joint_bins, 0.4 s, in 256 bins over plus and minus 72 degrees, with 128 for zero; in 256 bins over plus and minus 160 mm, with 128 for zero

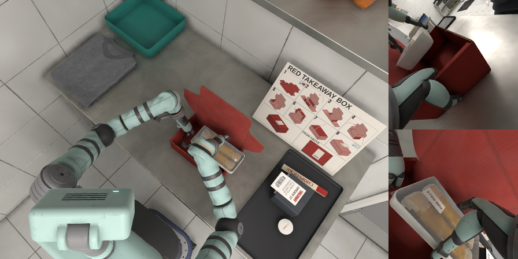R joints 53 12 -35 100 56 -137 98, 525 -48 117, -1 -14 -99, 100 -5 0, 81, tips 12 -14 102, 18 93 102, 4 89 105. L joints 49 27 -26 73 101 -102 -30, 536 126 18, 0 9 -100, 1 100 9, 5, tips 12 -31 104, 16 -48 105, 3 -49 104. Torso joints 240. Base. Camera 159 -190 1185, 33 23 -92, 59 -81 1

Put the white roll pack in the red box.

128 127 128 128 128 127 128 245 128 128 128 128 128 128 128 128 128 128 128 128 128 128 128 128 2 128 128 128 128 128 128 129 128 127 128 130 78 130
